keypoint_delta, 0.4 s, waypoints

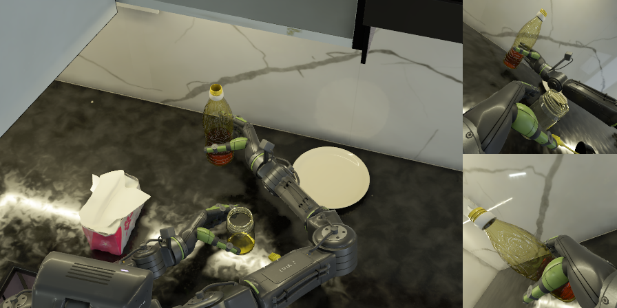R -80 1465 1287, -95 10 31, 31 -3 95, 96, tips 15 -12 123, 21 106 124, 4 106 125, -13 107 122, -28 104 102. L -32 1501 1015, 97 23 1, 1 1 -100, 96, tips 15 12 123, 21 -106 124, 4 -106 125, -13 -107 122, -28 -104 102. Camera 1567, -2 77 64, 100 3 0

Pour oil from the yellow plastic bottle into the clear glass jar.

R479500507503500506499499494t500510502i500493502m500495500r500491500l500493503 L518501500500499509499499491t500491501i500508501m500507500r500509500l500506503
